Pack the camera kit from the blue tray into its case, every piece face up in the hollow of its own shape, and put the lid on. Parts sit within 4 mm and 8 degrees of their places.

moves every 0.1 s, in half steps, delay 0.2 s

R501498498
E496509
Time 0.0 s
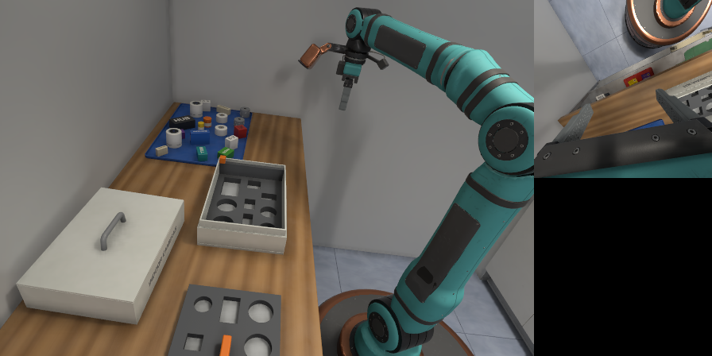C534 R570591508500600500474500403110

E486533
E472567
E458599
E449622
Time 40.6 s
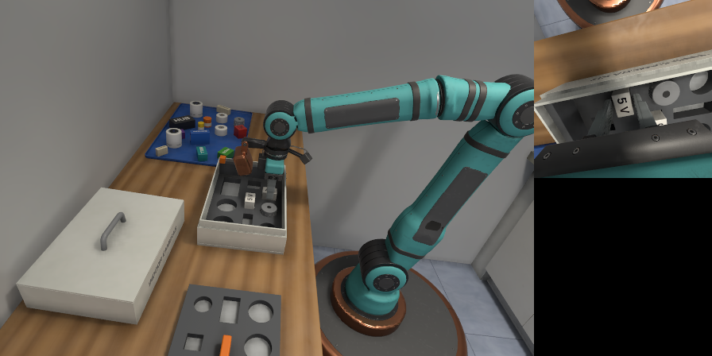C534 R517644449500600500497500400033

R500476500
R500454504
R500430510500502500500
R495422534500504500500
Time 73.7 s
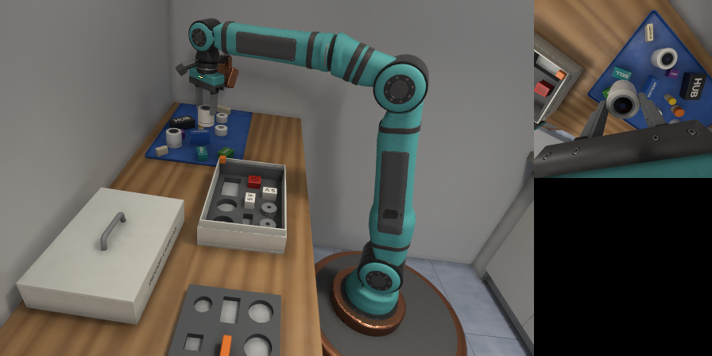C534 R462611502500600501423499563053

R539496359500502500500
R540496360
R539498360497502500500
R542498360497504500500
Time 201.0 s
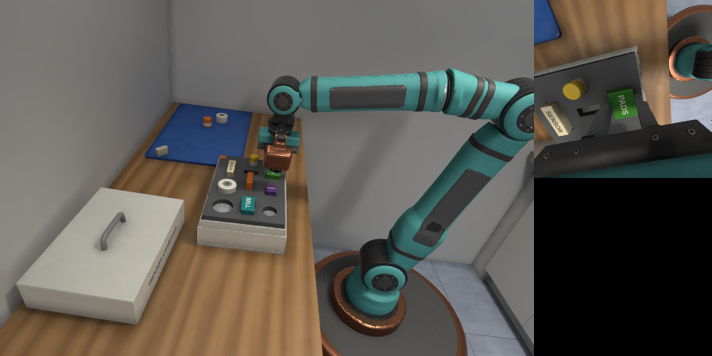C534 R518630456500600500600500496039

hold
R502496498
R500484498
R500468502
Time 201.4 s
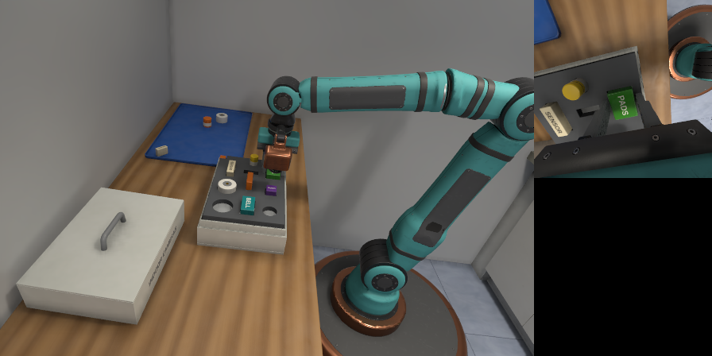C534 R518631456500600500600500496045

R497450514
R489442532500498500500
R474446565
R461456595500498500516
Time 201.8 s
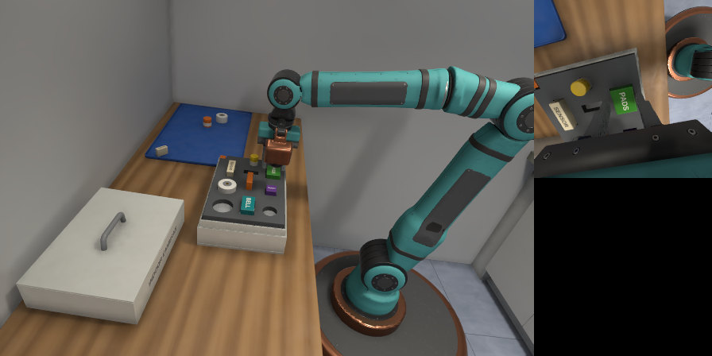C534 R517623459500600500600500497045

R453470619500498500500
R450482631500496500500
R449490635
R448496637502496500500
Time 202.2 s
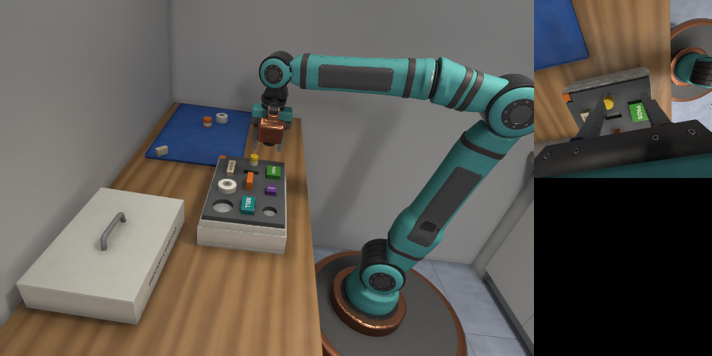C534 R510618475500600499600500498061

R448498637502496500500
R447498638502496500500
R446498638502496500500
R447498638
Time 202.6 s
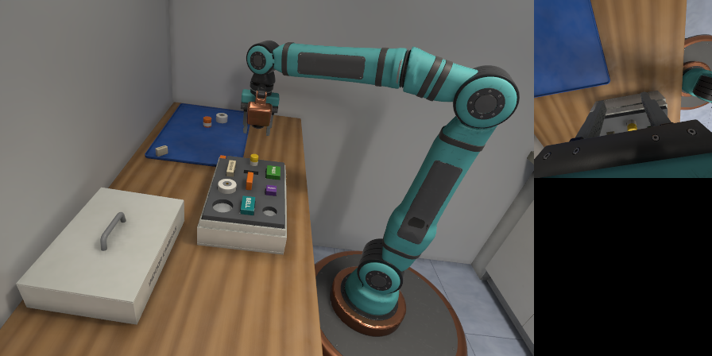C534 R500618500500600499600500501061

R447500637502496500500
R446500637502496500500
R445500637502496500500
R446498635502496500500
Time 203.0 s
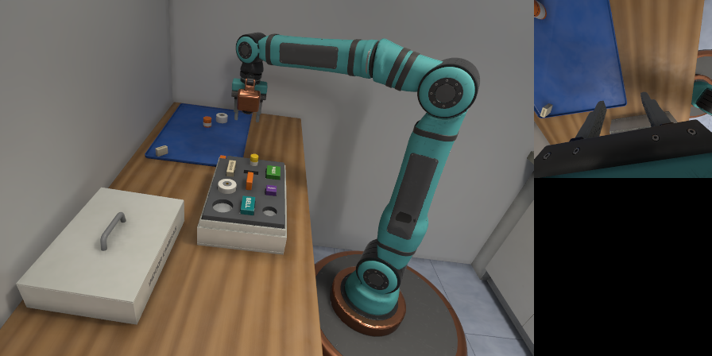C534 R491618523500600499600500503061

R448498634
R447498634502496500500
R448500636
R446502634502496500500
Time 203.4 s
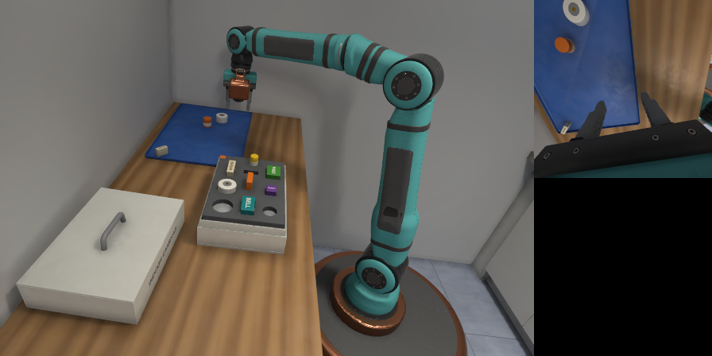C534 R483618543500600499600500505061

R447508633
R449518629502496500500
R450538625
R454558613502496502500
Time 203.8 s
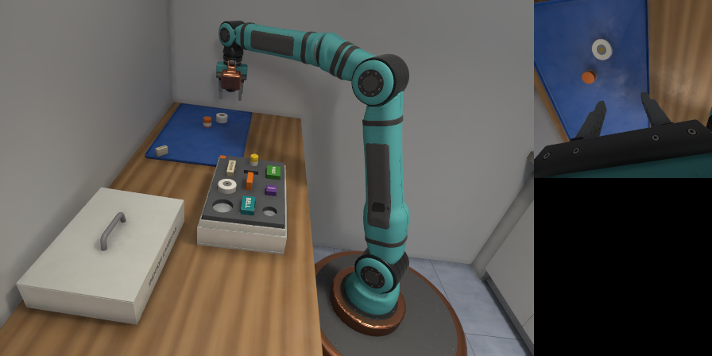C534 R473620568501600500600500507061

R466578588
R478586556
R490572529
R497552512
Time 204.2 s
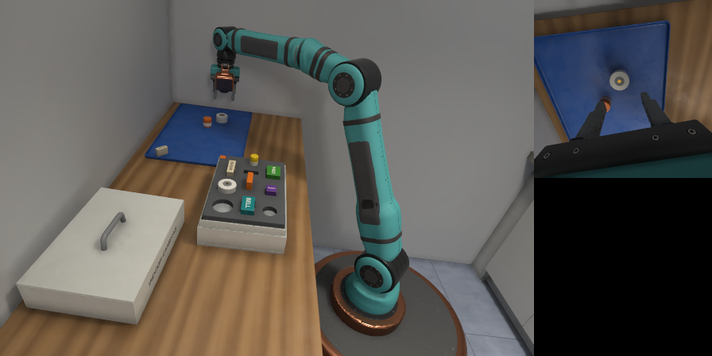C534 R467631581500600500600500508061

R500528502
hold
hold
hold
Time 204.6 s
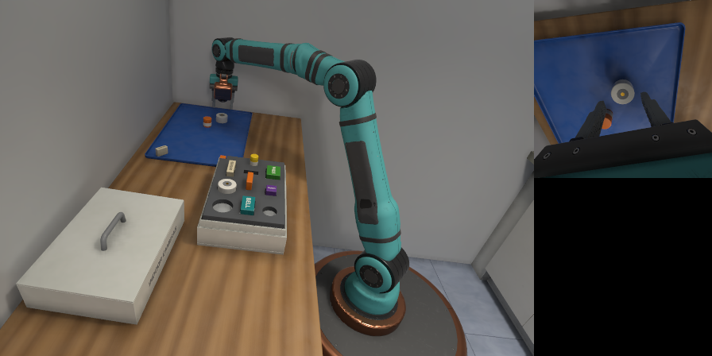C534 R467638583500600500600500508061

hold
R500508496
R500520496
R500530496
R500534498
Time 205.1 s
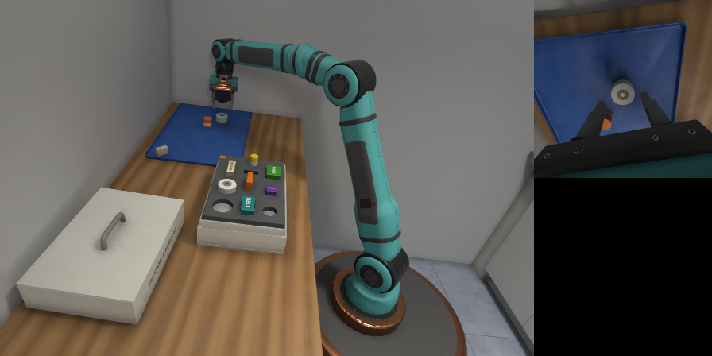C534 R466640583500600500600500508061

R500532498
R502528498
R502524498
R502520498
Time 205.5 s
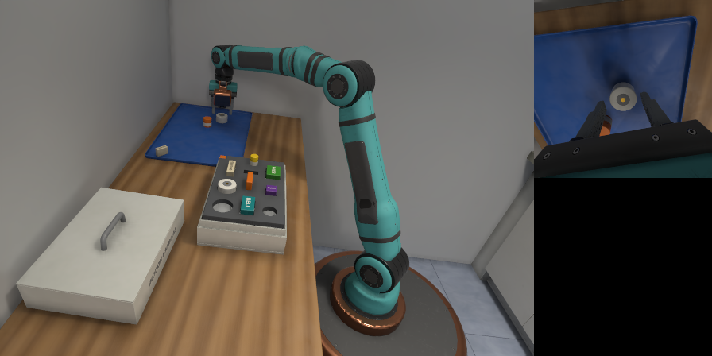C534 R466646583500600500600500508061

R500512498
R500506498
hold
R502498498500500500483
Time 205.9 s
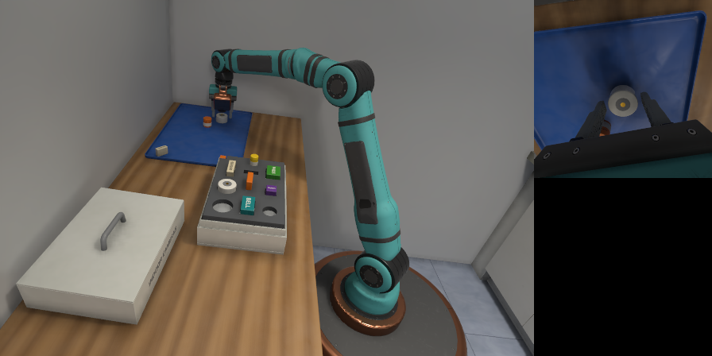C534 R466649583500600500600500508061

hold
hold
hold
hold
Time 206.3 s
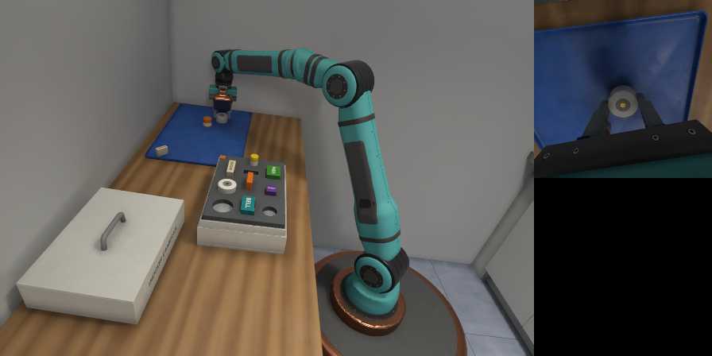C534 R466649583500600500600500508047

R500496498500500500494
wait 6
R500482496
R500466496
R502436494
R503410490500498500500
R504386480500496500500
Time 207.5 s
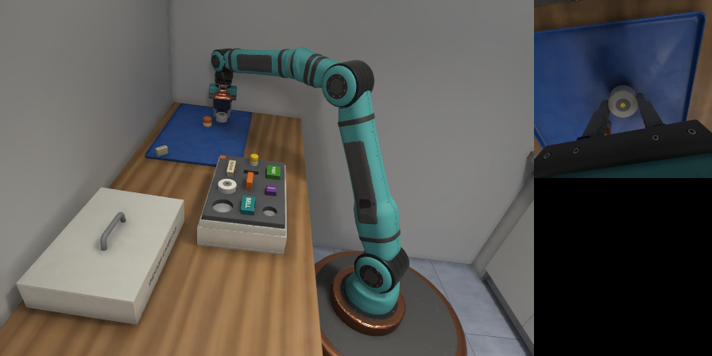C534 R466644583500600500600500508047

R505372466
R507372444500496500500
R510380425500496500500
R512402403500494500500
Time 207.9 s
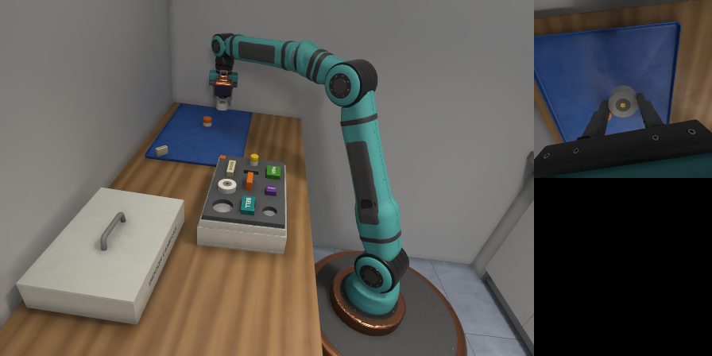C534 R466628580500600500599500510047

R515422385500494500500
R517448373500494500500
R517466363500494500500
R517482359
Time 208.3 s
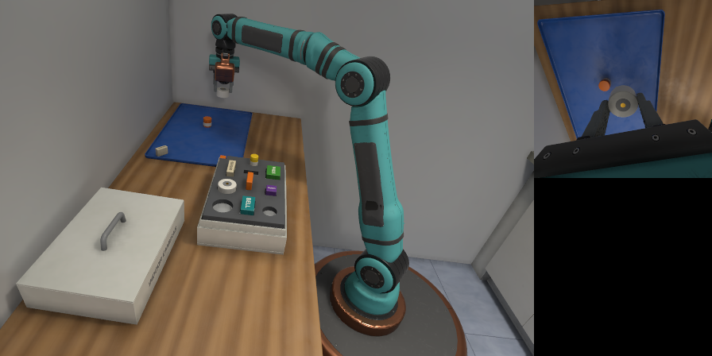C534 R468613564500600500599500513047

R519490357500494500500
R518494357
R518496357498494500500
R518498357498494500500
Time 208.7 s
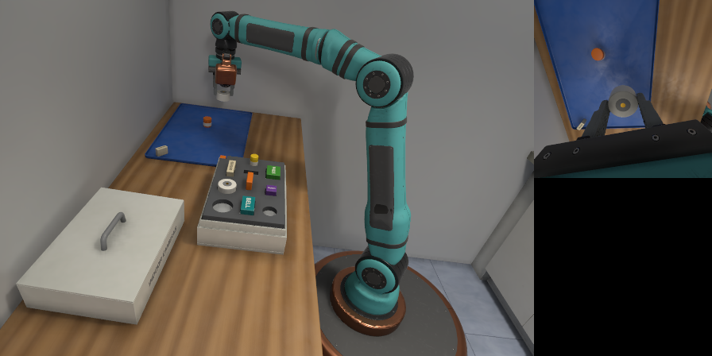C534 R471610538500600501599500516047

R519498357498494500500
R518498357
R517496357500496500500
R518496359500494500500
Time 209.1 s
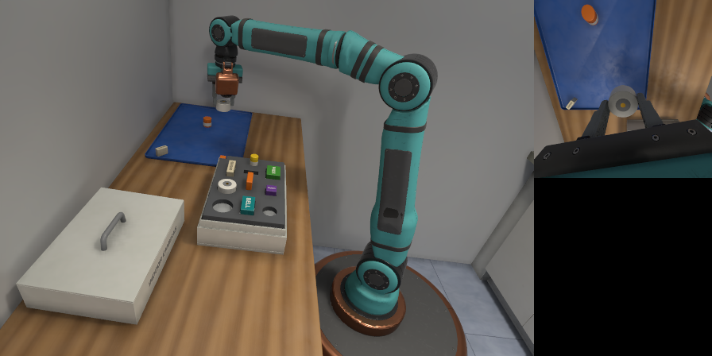C534 R474610518500600501598500519047

R518498359498494500500
R519498359498494500500
R519498359498494502500
R518498358
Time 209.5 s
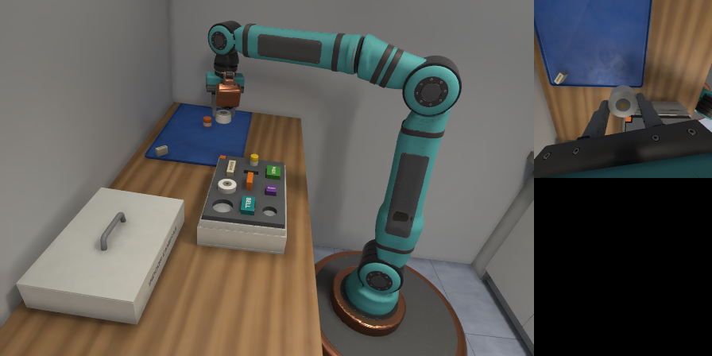C534 R476610495500600501598499522047

R517496358498494501500
R516496358498494500500
R517498358498494500500
R518498360500494500500
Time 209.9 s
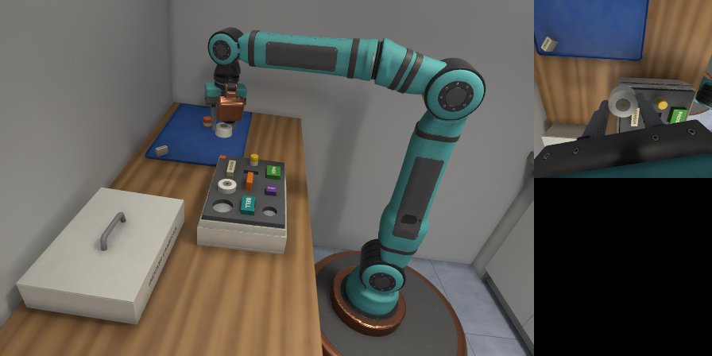C534 R479610471500600501597500525047

R517498360
R518498360498494499500
R517500359
R518504359498494499500
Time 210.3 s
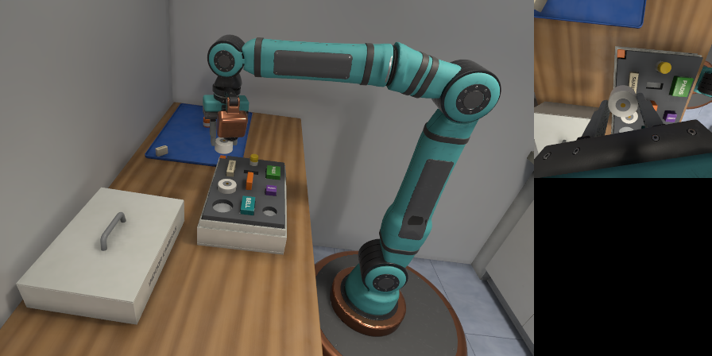C534 R482610448500600501596500528047

R517508361
R516518375497496501500
R512528397
R509532433
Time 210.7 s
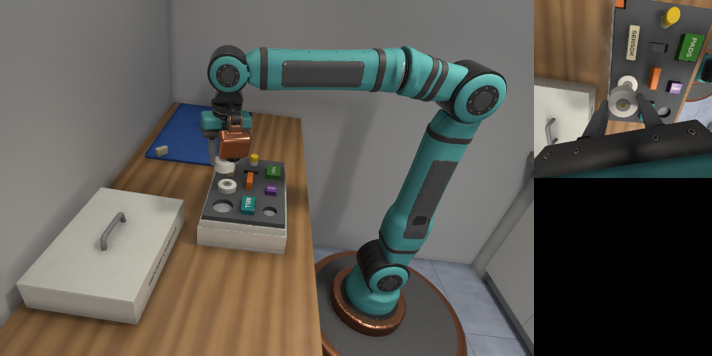C534 R485612423500600501595499531047

R505530466
R502522486
R501510496500500500500
hold
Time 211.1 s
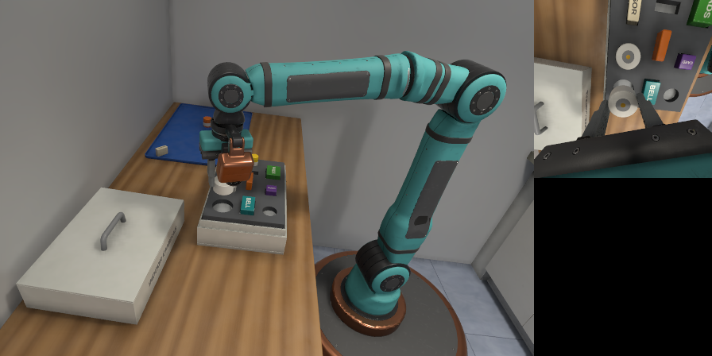C534 R486616414500600500595500531047

hold
hold
hold
R503498503
R503498505
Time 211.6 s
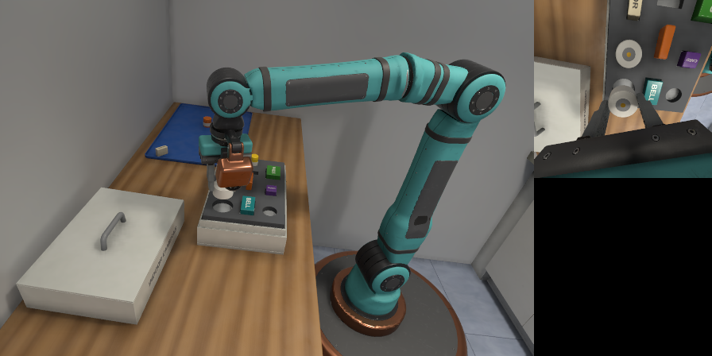C534 R485617414500600500595500531047

hold
hold
hold
R504510501
R504522501
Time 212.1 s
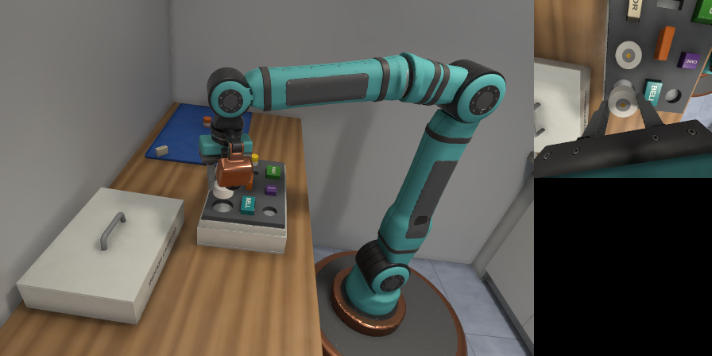C534 R486617414500600500595500531047

R504538501
R502548501
R502546501
R502540501
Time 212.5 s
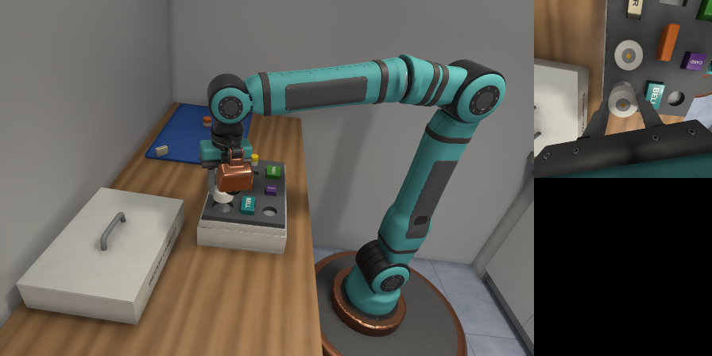C534 R486623414500600500595500531047

R504532499
R502524501
R502516501
hold
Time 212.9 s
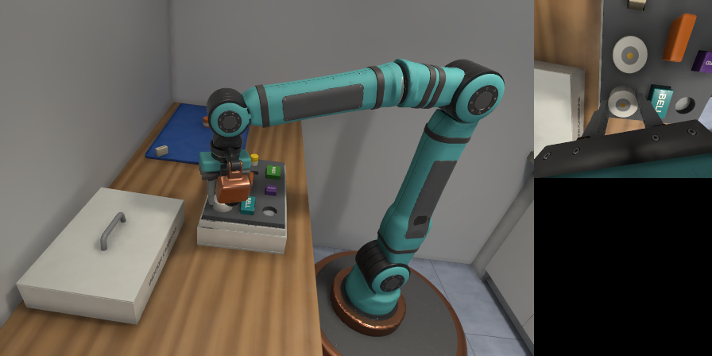C534 R486630414500600500595500531047

hold
hold
R502500501500500500510
R502500501500500500506
hold
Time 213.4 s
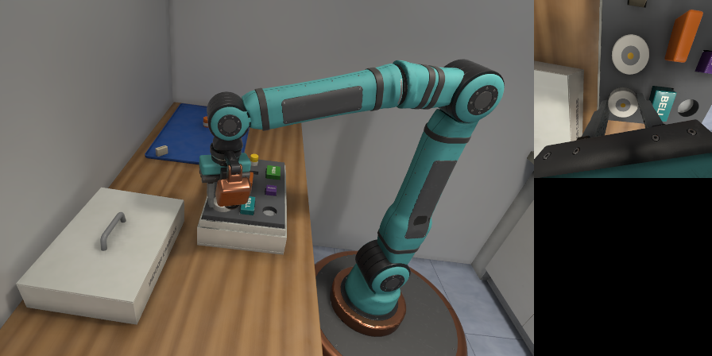C534 R486630414500600500595500531047

hold
R502490501
R502476501
R498462506
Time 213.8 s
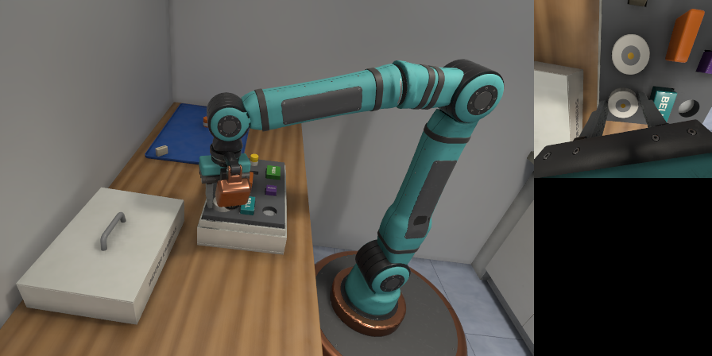C534 R486631414500600500595500531053

R493450515
R477452537500496500500
R457458566500492500500
R440470592500488500500
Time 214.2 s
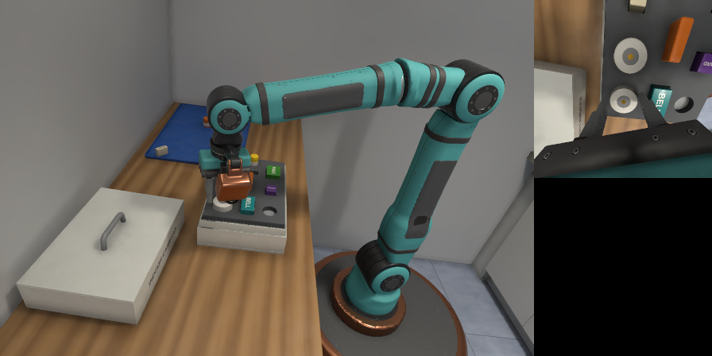C534 R485625415500600500595500531053

R429480606500484500500
R424488613500482500500
R424492616502480501500
R422496617502480501500
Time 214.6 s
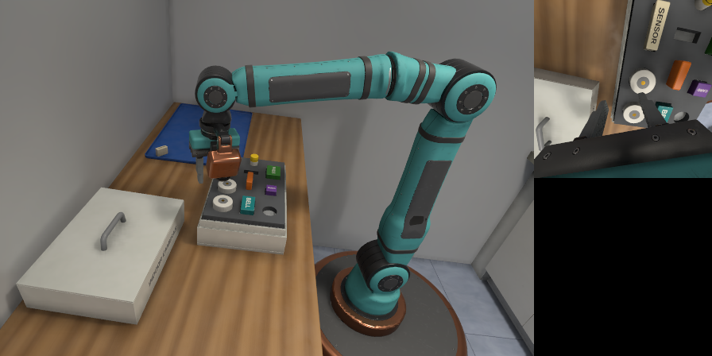C534 R473620432500600499592500539053

R421498618502480501500
R421498617502480501500
R421498619502480501500
R422498617502480501500
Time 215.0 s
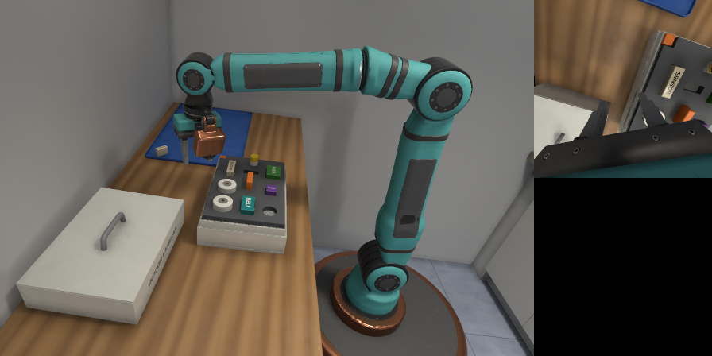C534 R462620449500600500588500548053

R422498616502482501500
R422500616500482500500
R422500616500480500500
R422506617500480500500
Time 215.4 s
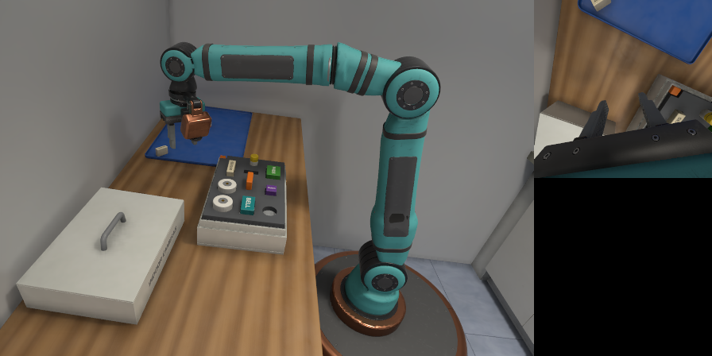C534 R447620470500600500581500559053

R423512615502480501500
R425526612502482501500
R429544605502482501500
R440562589501484501500
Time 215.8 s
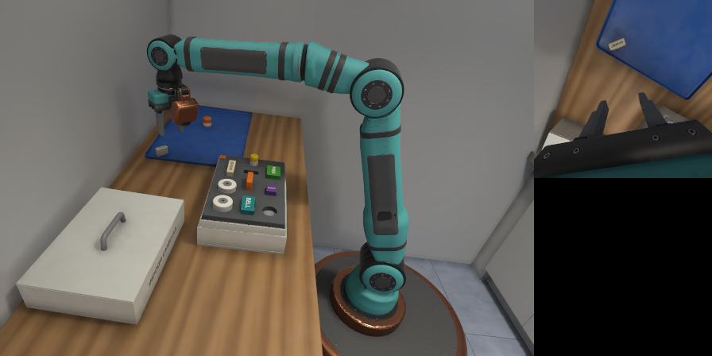C534 R435621487500600499574500567053

R457576564
R476574538501494501500
R490558518
R498538507
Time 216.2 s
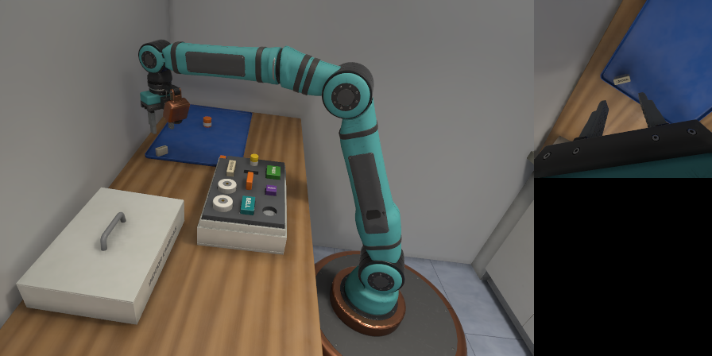C534 R425632501500600499569500573053

R501518501
hold
hold
R501498499
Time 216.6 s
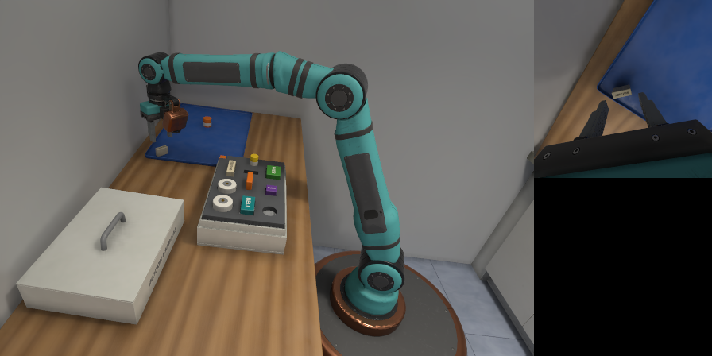C534 R424638503500600500568500573053

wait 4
R502498496
hold
hold
hold
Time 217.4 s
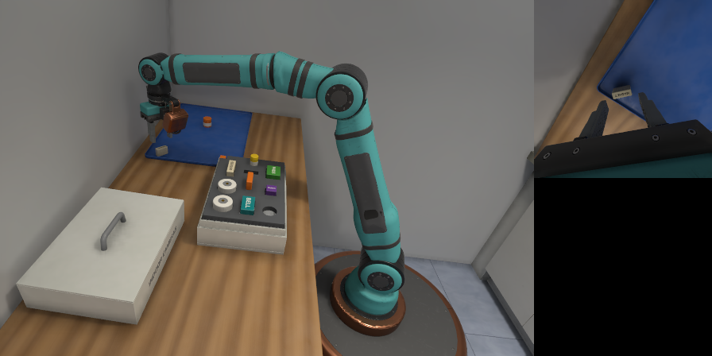C534 R424638502500600500568500573053

hold
R500508500
R499520499
R500530497
R500532497
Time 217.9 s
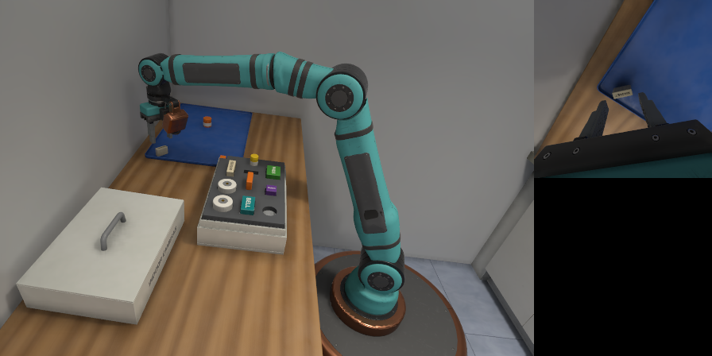C534 R424641502500600500568500573053

R501530499
R501528499
R503526500
R503522500
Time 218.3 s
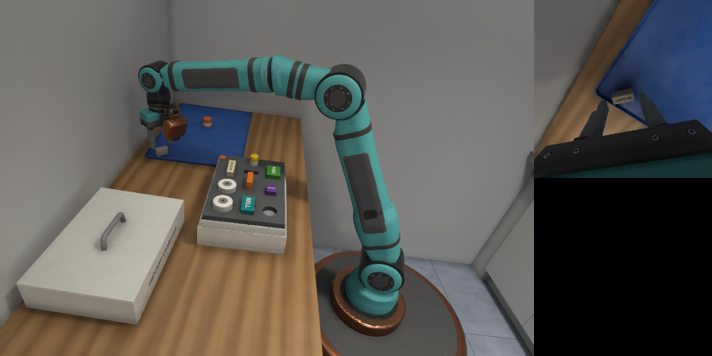C534 R424646502500600500568500573053

R501514499
hold
R501500499
hold
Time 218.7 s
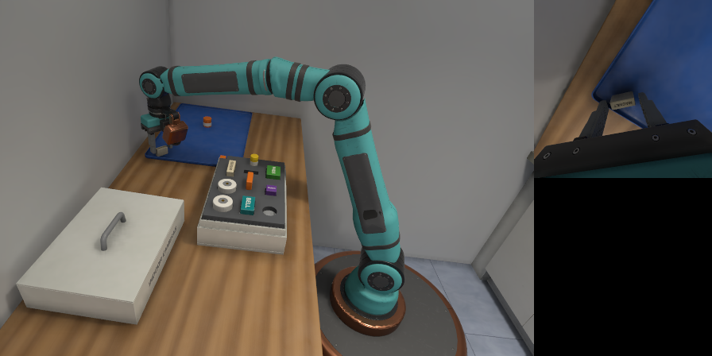C534 R424649502500600500568500573053

R503498500500500500481
hold
R501496499
hold
hold
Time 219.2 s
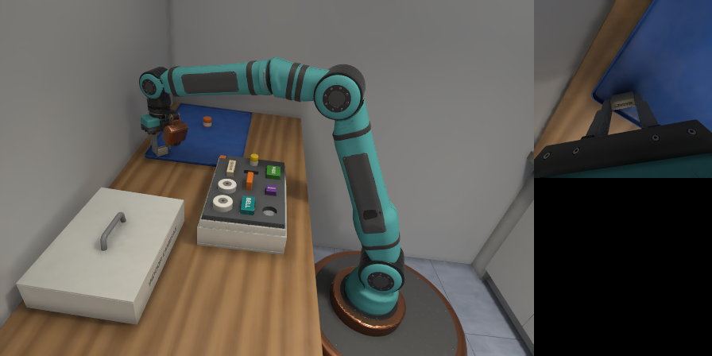C534 R424649502500600500568500573039

R501498499500500500494
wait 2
R500482500
R503466500
R504434499500504500500
R509408495500508500500
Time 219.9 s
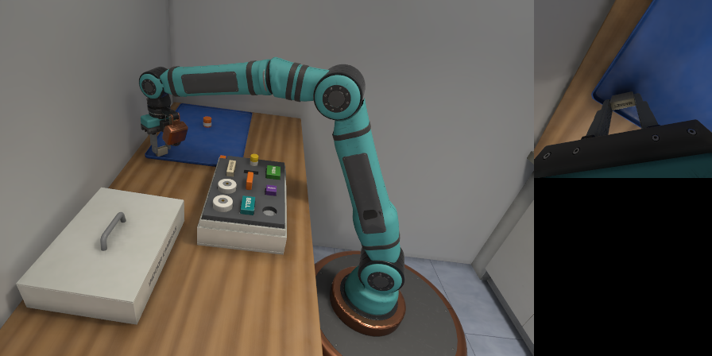C534 R424648502500600500568500573039

R517384489500518500500
R530370482500526500500
R549372470500532500500
R567382459500534500500
